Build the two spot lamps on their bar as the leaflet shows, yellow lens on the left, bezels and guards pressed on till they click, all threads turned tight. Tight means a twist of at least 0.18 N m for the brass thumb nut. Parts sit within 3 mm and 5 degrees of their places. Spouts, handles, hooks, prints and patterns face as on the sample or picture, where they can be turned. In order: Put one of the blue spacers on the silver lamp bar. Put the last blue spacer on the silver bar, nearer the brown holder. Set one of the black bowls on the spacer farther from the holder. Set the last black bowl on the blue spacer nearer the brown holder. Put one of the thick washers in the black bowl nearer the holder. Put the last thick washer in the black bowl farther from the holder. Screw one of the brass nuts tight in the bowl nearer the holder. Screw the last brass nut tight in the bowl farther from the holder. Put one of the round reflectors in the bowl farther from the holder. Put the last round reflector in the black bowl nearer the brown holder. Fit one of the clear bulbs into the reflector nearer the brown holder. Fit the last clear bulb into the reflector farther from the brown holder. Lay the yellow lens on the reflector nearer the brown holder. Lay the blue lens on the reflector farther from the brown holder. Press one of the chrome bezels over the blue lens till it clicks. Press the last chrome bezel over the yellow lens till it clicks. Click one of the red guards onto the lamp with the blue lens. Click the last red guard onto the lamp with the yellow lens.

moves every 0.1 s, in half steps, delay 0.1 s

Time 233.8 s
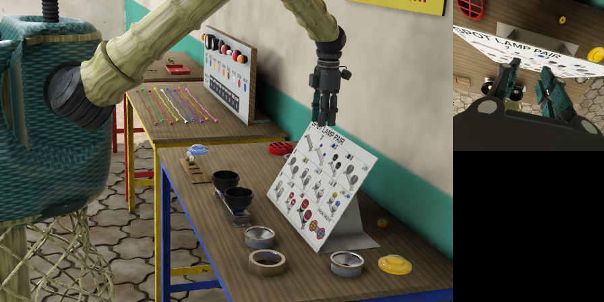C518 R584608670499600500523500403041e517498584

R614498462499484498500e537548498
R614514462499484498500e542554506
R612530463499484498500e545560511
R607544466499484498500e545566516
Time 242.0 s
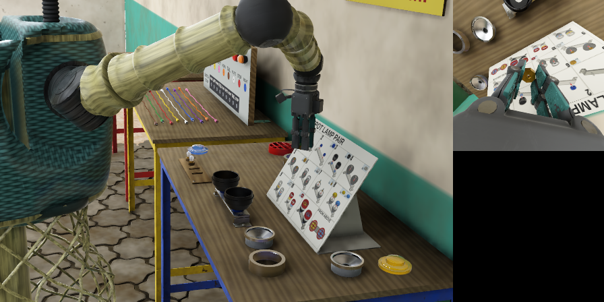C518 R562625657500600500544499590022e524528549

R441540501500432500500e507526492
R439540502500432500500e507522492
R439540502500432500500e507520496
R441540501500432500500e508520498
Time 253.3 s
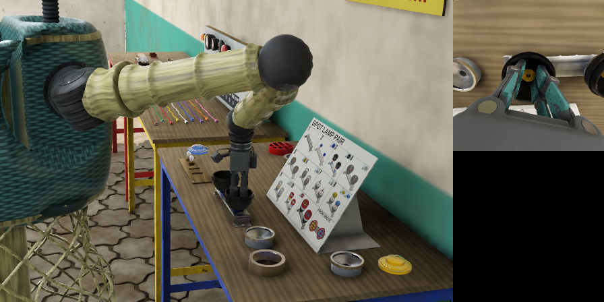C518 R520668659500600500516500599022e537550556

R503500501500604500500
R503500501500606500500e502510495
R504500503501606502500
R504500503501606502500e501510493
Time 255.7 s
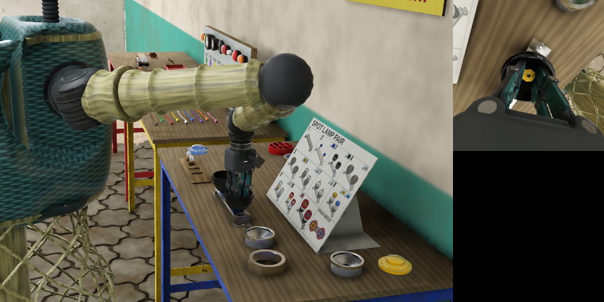C518 R520668659499600499414499448022e537559551

R503496501500472500507e499502494
R503494501501440497500
R500498500501412497500e498494505
R501498502499398498500e500492504
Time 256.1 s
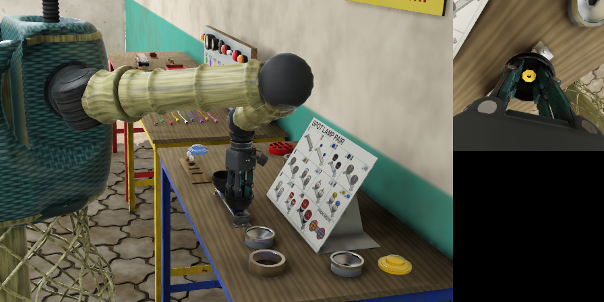C518 R520668659500600500435500424029e537559551

R501498502499396498500
R501498502499394498500e500492504
R500498500499394498500
R500500500499394498500e499494503
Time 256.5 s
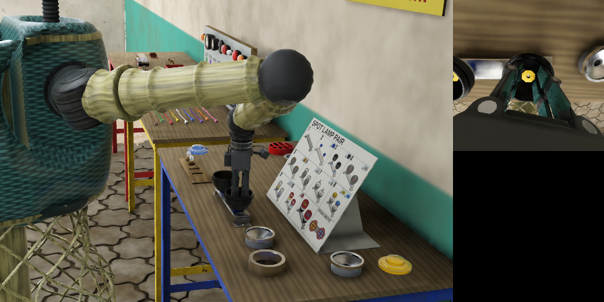C518 R520668659500600500507500400029e537557552

R500500500499396498500
R498500501499396498500e500494504
R498498501499394498500e500496504
R500498500499394498500
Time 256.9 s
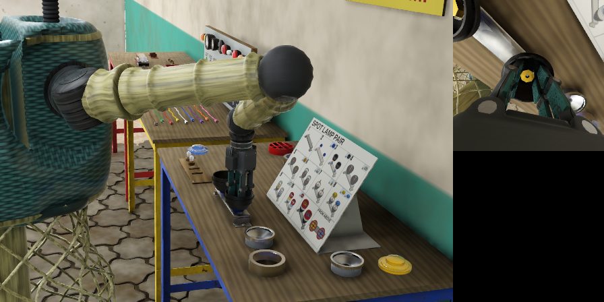C518 R520668659500600500575500434029e537555553

R500500500499394498500e499492503
R498500501499396498500
R499500498499396498500e499494503
R499500498499394498500e500496500
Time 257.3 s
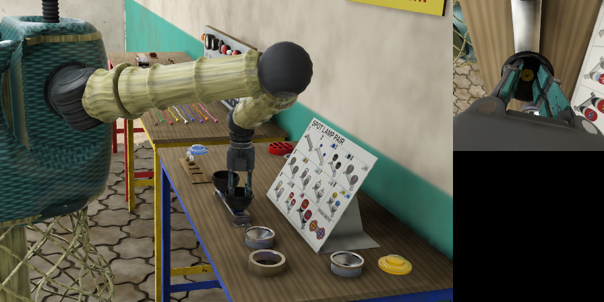C518 R520668659500600501600500506029e537553554

R500500500499394498500
R500500500499394498500e499492503
R498498501499394498500
R497500502499396498500e501494502
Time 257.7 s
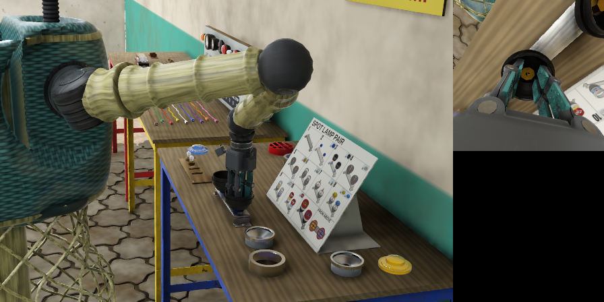C518 R520668659500600500566500575029e537552554

R498500501499396498500
R498500501499394498500e500496504
R498498501499394498500
R497500499499394498500e500496500
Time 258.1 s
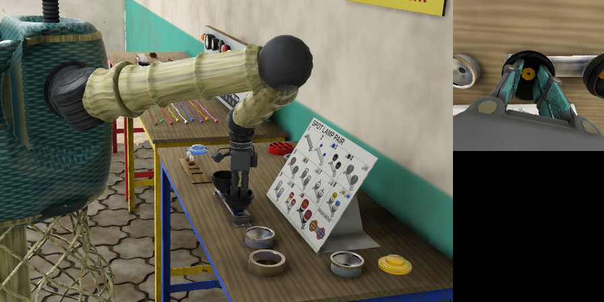C518 R520668659500600500493500600029e537550555

R498500501499396498500
R498500501500396500500e499494503
R500500500500394500500e498496501
R500500500499406498500
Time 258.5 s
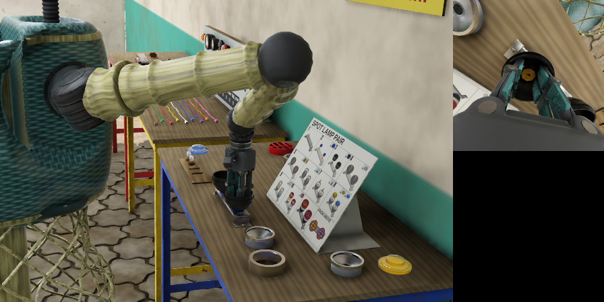C518 R520668659499600500425499566029e537549556

R498500501499426498489e502496503
R498502501500454500500
R500504500500480500500
R500504500500510500500
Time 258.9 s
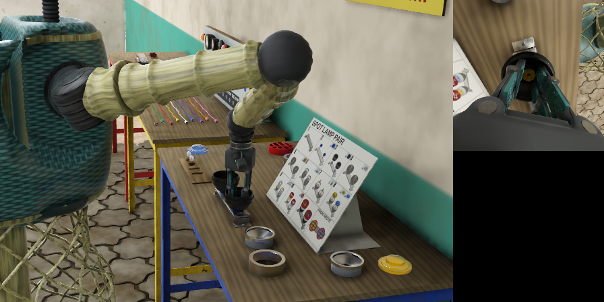C518 R520668659499600500403499525023e537548557

R498502501500538500500
R500502500500566500500e501506497
R500502500501588502500
R500502500501602502500e501512493
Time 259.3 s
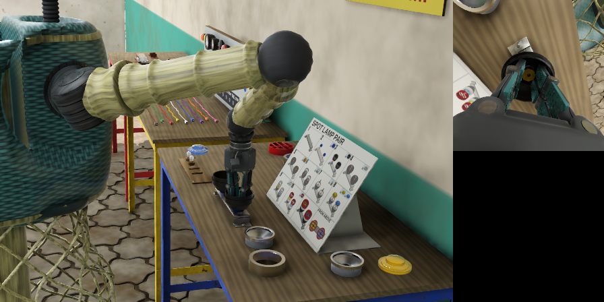C518 R520668659500600500417500555023e537548557

R500502500501606502500
R501502502501606502500e501510493
R501502502501606502500
R501502502501606502500e502512495
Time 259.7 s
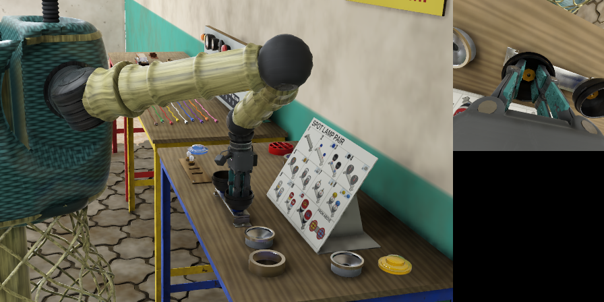C518 R520668659500600500478500598023e537550556

R503502501501606502500
R503502501501604502500e501512493
R503502501500604500500
R503500501500606500500e501510493
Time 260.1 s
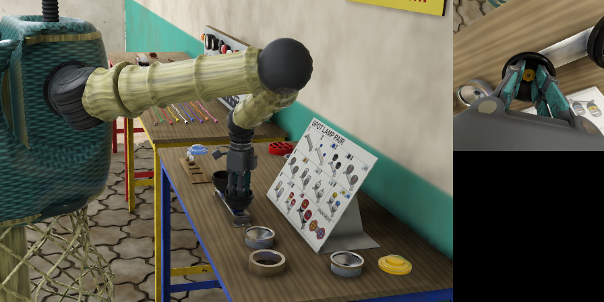C518 R520668659500600500552500585023e537552555

R504500503501606502500
R504500503501606502500e501510493
R505500502500606500500
R505500502500606500500e501508497
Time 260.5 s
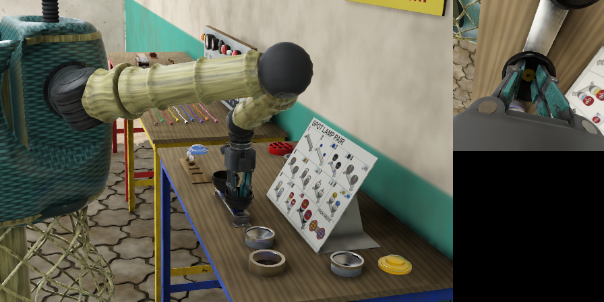C518 R520668659500600500597500525023e537554554

R505500502500604500500
R505500502501604502500e500510496
R505500502501606502500
R507500501502606499500e499510494
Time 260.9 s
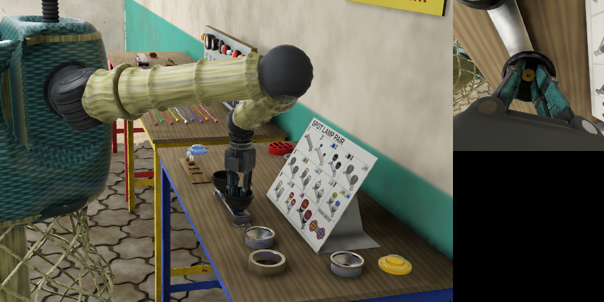C518 R520668659499600500587500451023e537555553

R507498501502606499500
R507498501500606500500e500512496
R505500502500606500500
R505500502500606500500e501510497
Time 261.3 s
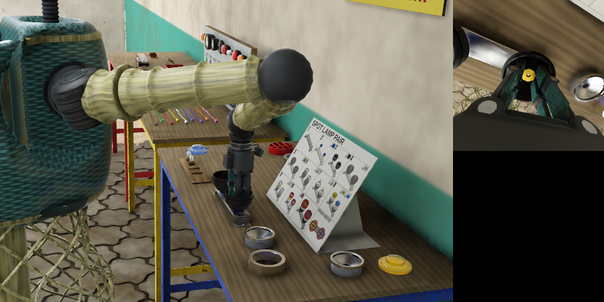C518 R520668659499600500528500404023e537557552

R505500502500604500500
R504500503502604499500e500510496
R503500501502606499500
R503500501500600500500e500510496
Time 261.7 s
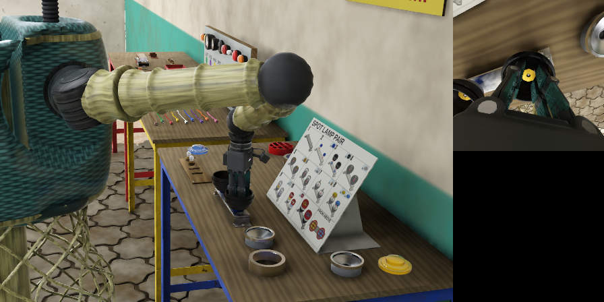C518 R520668659499600500454499411023e537559552

R503500501500582500500
R501500502500560500500
R501500502500532500500
hold
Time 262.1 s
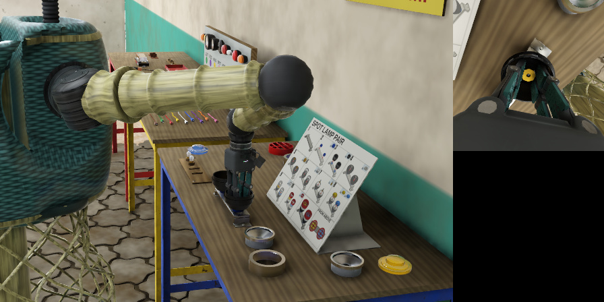C518 R520668659499600499415499447023e537560551

hold
R503498501502490499510
R503496501502472499507e497502495
R503496501499440498500
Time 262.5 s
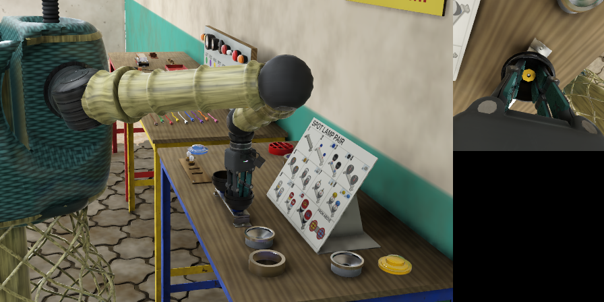C518 R520668659500600500418500443031e537560551

R503498501499412498500e500494504
R503498501499398498500
R501498502499396498500e500494504
R501498502499396498500
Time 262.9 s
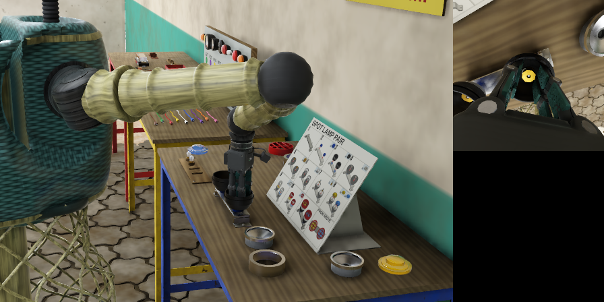C518 R520668659500600500469500405030e537558551

R503498501499394498500e499494503
R501498502499394498500
R500500500499394498500e500496500
R500500500499394498500
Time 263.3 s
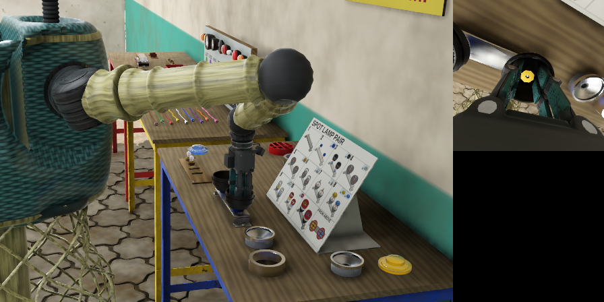C518 R521667659500600500545500411030e537557552

R500500500499396498500e500494500
R500500500499396498500
R499502498499394498500e499494503
R499502498499394498500
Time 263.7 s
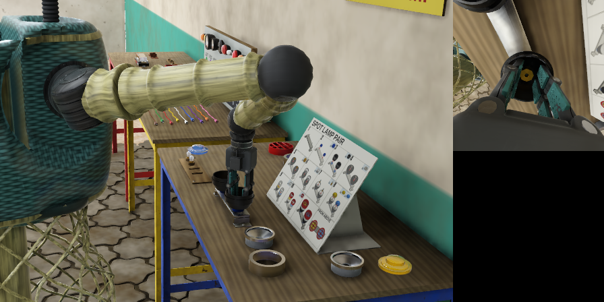C518 R521667659500600500595500469030e537555553

R499502498499394498500e500494504
R499504498498394497500
R499504498499396498500e500496504
R497504499499396498500
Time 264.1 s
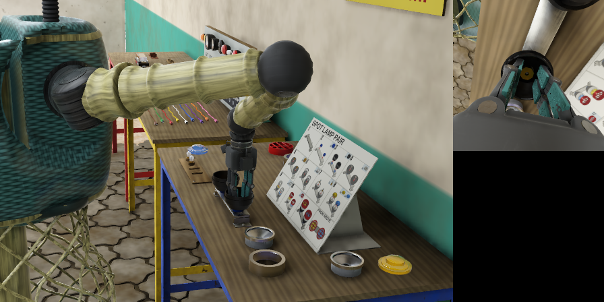C518 R520667659500600500589500545030e537553554

R498502501501394497500e499496503
R498498501501394497500e499496503
R498498501499394498500e500496504
R498500501499394498500
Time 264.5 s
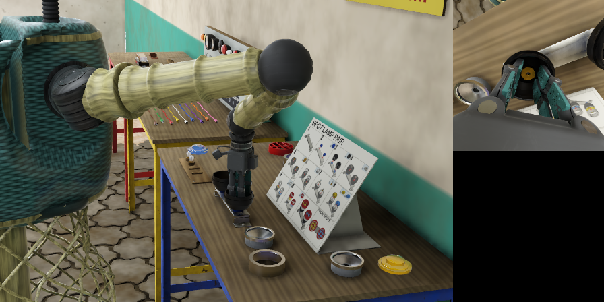C518 R520668659500600501531499595030e537552554

R498500501499396498500e500492504
R498498501499396498500
R497500499499394498500e499496503
R497500499499394498500
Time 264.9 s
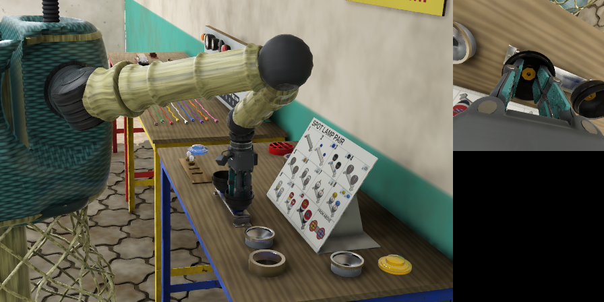C518 R520668659500600500455500589030e537550556

R498500501500396500500e499496503
R500500500500408500500
R500502500499426498489e501498506
R500502500499452498500
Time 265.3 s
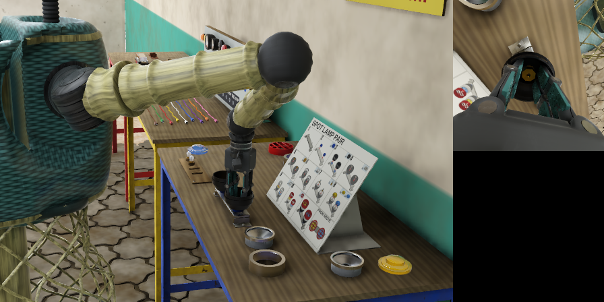C518 R520668659499600500408499538029e537549556

hold
R500502500500510500500
R500502500500538500494
R500502500500566500500e501510497
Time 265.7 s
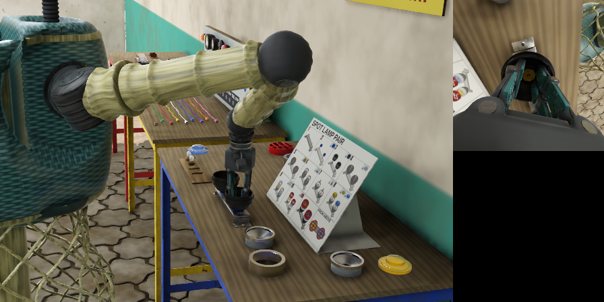C518 R520668659500600500405500531023e537548557

R501502502500588500500
R501502502501600502500e502512495
R503502501501604502500
R503502501501606502500e501512493
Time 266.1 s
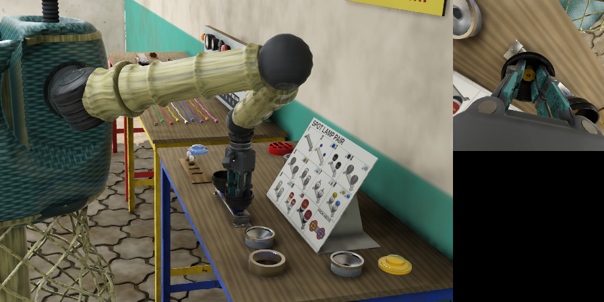C518 R520668659500600500443500582023e537550556

R503502501501606502500
R503502501501606502500e500512496
R503502501500606500500
R503500501500606500500e501512493
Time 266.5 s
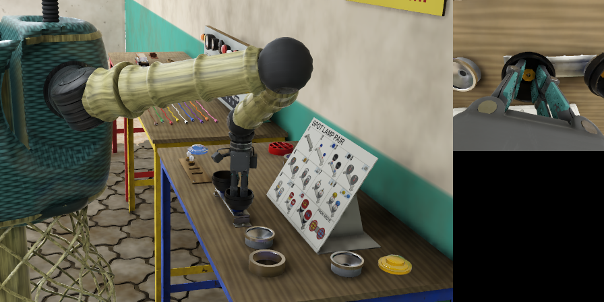C518 R520668659499600500516500599023e537551555

R504500503500604500500
R505500502500604500500e501510497
R505500502500606500500
R505500502502606499500e500510491
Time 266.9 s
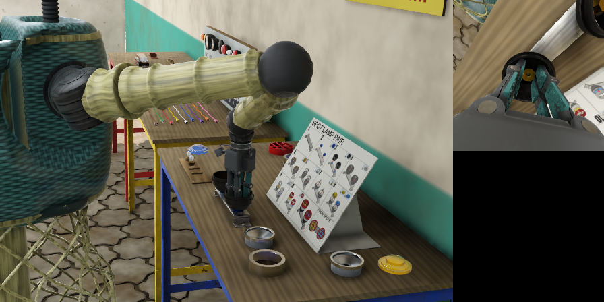C518 R520668659499600500580500560023e537553554

R505500502502606499500
R505500502500606500500e502510495
R506500503500606500500
R508500502500604500500e501510493
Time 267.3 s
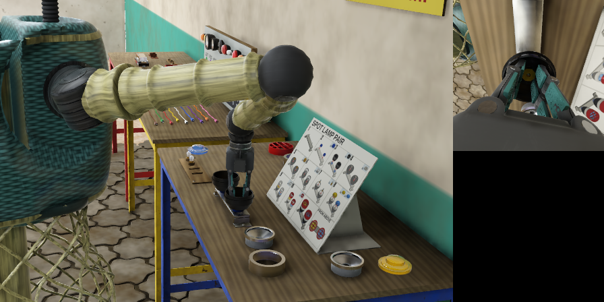C518 R520668659500600500599500487023e537555553

R508500502502604499500
R508500502502606499500e500508496
R508500502502606499500
R508500502502606499500e500510491
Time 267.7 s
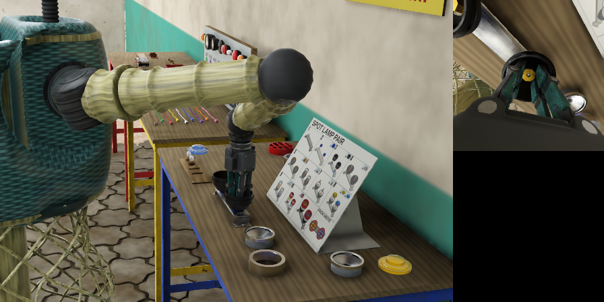C518 R520668659500600500562500422022e537557553

R507500501502606499500
R507500501500606500500e500510496
R505500502500606500500
R505500502502606499500e499510498
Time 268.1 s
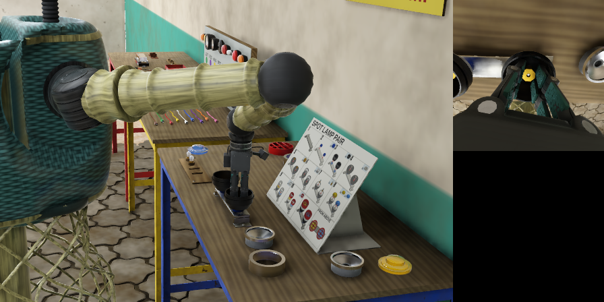C518 R520668659499600499500499400022e537559552

R505500502502604499500
R503500501502598499500e499512494
R503500501500582500500
R503500501500560500500
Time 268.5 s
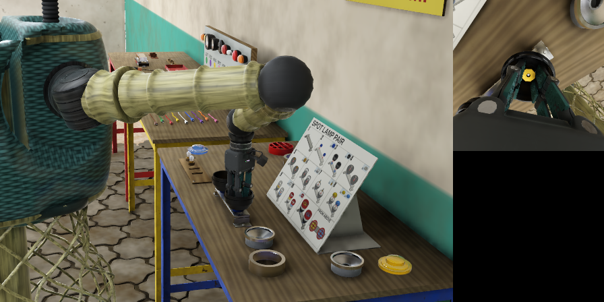C518 R520668659500600500427499432022e537560551

R503500501500532500500
hold
hold
R503498501501490497510
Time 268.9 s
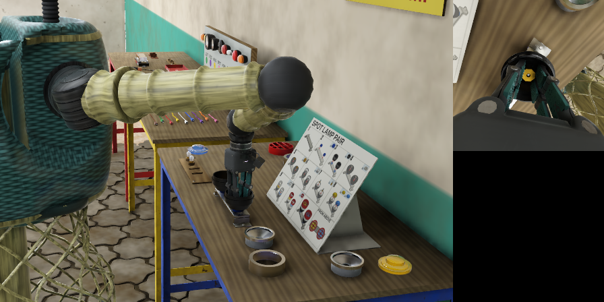C518 R520668659499600500415499448022e537561551

R503496501501472497507e499502498
R503496501499442498500
R503498501499414498500e499494503
R501498502499400498500
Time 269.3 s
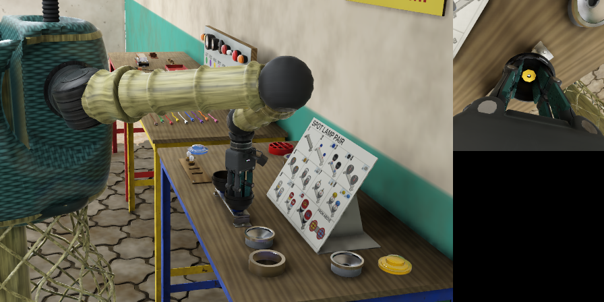C518 R520668659500600500435500424029e537560551

R501498502499398498500e499494503
R501498502499398498500
R503498501499398498500e499494503
R501498502499398498500
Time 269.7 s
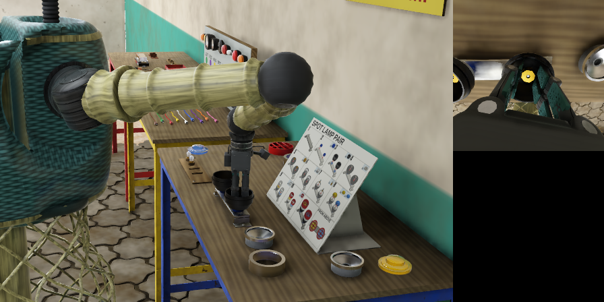C518 R521668659500600500505500400029e537558551

R500500500499398498500e499494503
R500500500499398498500e500496500
R500500500499398498500
R500498500499398498500e499492507
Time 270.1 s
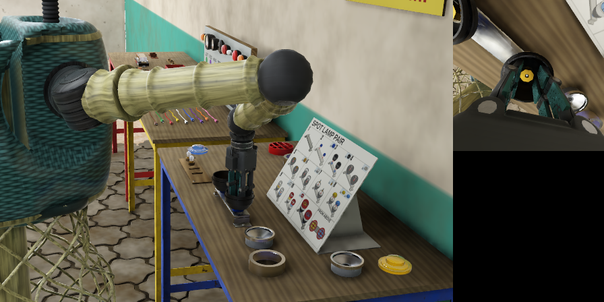C518 R521668659500600500566500425029e537557552

R498500501499398498500
R500500500499396498500e500494500
R499500498498396497500
R499500498498398497500e500494504
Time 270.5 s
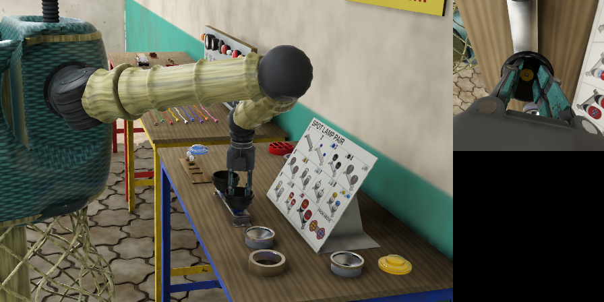C518 R520668659500600501600500501030e537555553

R500500500499398498500
R500500500499398498500e500496500
R500500500499398498500
R498500501499398498500e500494504
